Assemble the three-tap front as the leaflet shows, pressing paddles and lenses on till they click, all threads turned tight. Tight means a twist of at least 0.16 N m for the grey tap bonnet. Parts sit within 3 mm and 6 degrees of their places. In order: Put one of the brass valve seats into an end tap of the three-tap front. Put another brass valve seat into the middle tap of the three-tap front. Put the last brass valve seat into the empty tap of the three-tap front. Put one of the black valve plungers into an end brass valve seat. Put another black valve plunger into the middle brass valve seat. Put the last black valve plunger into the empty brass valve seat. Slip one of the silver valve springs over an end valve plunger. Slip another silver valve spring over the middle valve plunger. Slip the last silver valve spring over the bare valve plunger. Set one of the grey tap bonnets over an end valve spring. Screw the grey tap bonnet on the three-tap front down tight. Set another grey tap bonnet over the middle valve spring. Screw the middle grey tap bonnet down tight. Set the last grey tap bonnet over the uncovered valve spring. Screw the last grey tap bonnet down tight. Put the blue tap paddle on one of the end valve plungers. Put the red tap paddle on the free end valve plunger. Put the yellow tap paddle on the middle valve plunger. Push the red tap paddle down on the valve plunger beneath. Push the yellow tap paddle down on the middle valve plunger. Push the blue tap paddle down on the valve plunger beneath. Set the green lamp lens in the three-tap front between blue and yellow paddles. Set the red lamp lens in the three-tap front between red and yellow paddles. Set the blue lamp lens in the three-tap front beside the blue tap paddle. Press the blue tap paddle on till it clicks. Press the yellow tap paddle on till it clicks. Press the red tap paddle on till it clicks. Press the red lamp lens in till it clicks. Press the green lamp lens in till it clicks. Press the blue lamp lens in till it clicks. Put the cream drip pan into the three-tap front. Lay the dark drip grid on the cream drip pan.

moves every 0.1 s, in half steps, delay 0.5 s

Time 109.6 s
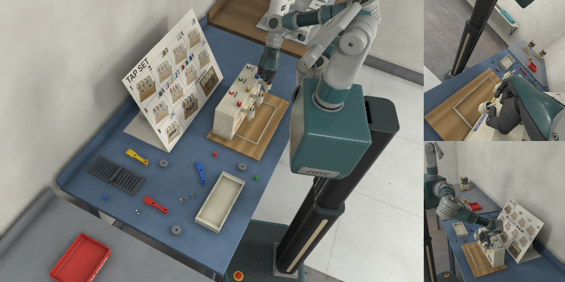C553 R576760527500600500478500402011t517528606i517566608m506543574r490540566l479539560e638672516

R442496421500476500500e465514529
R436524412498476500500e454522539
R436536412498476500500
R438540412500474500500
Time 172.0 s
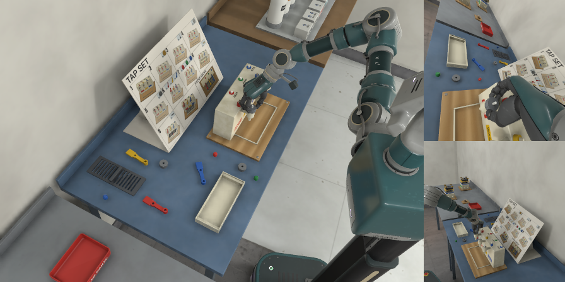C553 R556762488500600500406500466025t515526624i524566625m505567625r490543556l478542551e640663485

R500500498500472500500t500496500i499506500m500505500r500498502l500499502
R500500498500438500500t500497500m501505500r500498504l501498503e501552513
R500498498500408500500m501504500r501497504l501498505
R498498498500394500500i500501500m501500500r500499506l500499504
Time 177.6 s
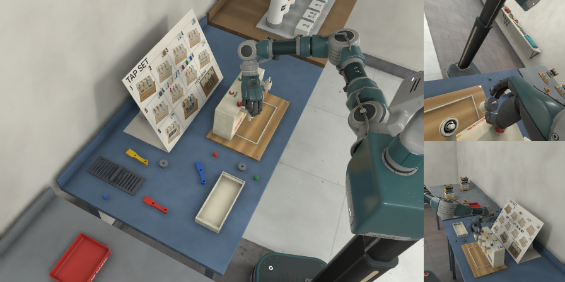C553 R556762488499600500540500408038t515520624i524573625m507573625r490540564l478539559e615692490

R502500498500500498500t500504500i500495500m500496500
R502500498500506500500t500499500i500495500m500496500
R500500498502510500500t501505499i499498499m500499499
R502500498502536500500t502513497i499495498m499495498r500500498l500500498e508490502
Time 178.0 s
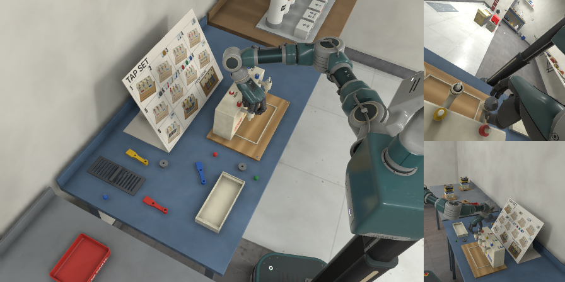C553 R555762488500600500587500451033t515523624i524571625m507571625r491540565l479539560e609696489

R502502498500574500500t503522494i498492497m499492497r500500497l500500497
R503500497500600502500i499491498m499491497l501500497
R505500497502610502500t503520494i498489497m500491497r500500497l501500497
R505500497502614502500r500500497
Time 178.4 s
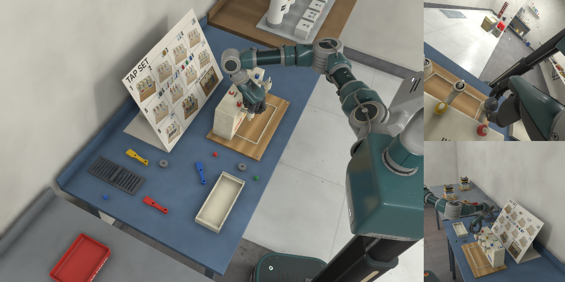C553 R556762488500600500587500451029t514524624i524567626m507568625r491540566l479539560e609696489

R503500497500614502500l500500498
R503500497500614502500r499500497l500500498
R503500495500614500500e570434491
R503502495500614500500r500501497l500501498
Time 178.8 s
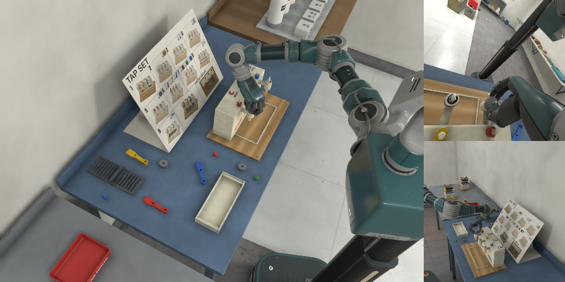C553 R556762488500600501548500413026t514526624i524567625m506567624r491540563l479539557e617691490

R503502495502614502500
R503502495502604502500
R503502495500592502500r499501499l500501499
R503502497500580500500t503517496i499492498m500494498
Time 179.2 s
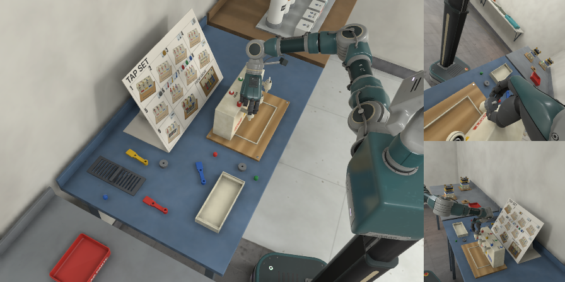C553 R556762488500600501468501405025t514526624i524567625m506567624r490540559l479539554e631678489

R501500494502554500500t501506499i500497500m500498500r500501500
R501500494502524500500t500499500i499500500m500501500r501499500l500499501
R501500496500504500500t500499500i500501500
R501502496500494500500t501498500i500502500m500501500
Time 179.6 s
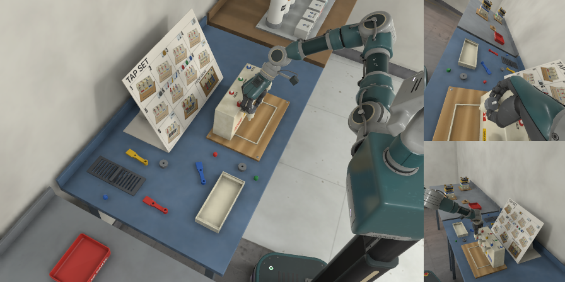C553 R556762488500600500410500455025t514526624i523567625m506567624r491541557l479540552e641665485

R501500496500488500500t501498500i500502500m500502500
R501500496500482498500t501497500i500503500m500504500
R501500496500456498500
R499500496500428500500
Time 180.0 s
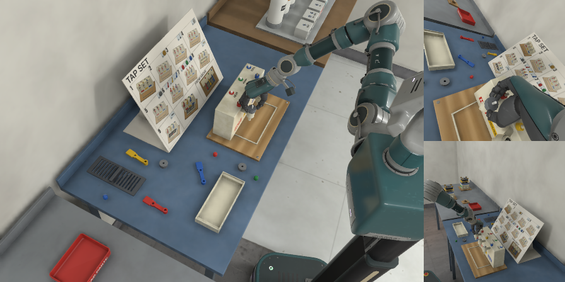C553 R556762488499600500401499486028t513525624i523568625m506568625r491541557l478540552e639658484

R498498498500408502500t500499500r500500501l501500501
R500498498500398500500i500501500r499500504l500500503
R500498498500392498500r499500507l500500503
R498498498500390498500t501499500i500501500
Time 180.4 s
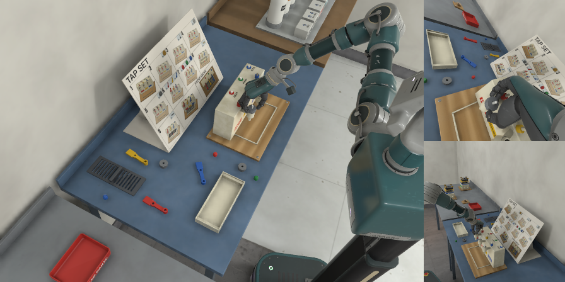C553 R556762488500600500403500475034t514522624i524571625m506571625r491540557l478540553e641664485

R500500498500390498500r500500504l500500502
R502500498500390498500r500500502
R502500498500390498500r500500502l500500502
R503498497500390498500m500501501
